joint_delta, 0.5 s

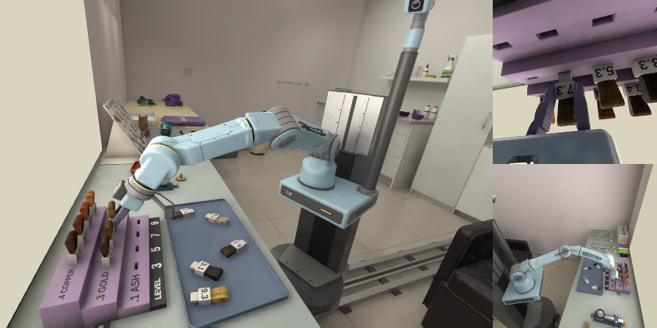R joints -12 69 -42 48 26 44 -8, 858 -73 861, 53 -22 -82, 37 93 -2, 28. Torso joints 455. Base. Camera 983 475 1215, -66 -66 -35, -73 68 9

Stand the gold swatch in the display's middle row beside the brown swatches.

R501509505504506485503492 B500500500
